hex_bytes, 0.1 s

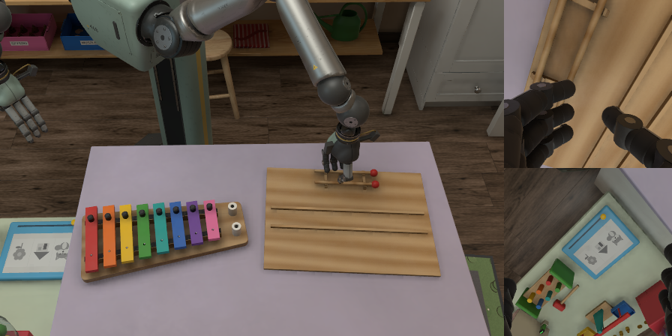R -610 1005 954, 0 100 0, 78 0 -63, 126, tips 0 -75 145, 23 74 147, 0 74 147, -23 74 147. L 239 1108 860, -1 100 1, 28 1 -96, 24, tips 0 22 145, 23 -20 147, 0 -20 147, -23 -20 147. Base. Camera 1210, 0 79 62, 100 -1 0

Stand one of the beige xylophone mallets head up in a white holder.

8008008008008008000008008008008008008008008008008008008008D77F87FE7F67FA8DCCDE800800800800800800800800800800800800800800800
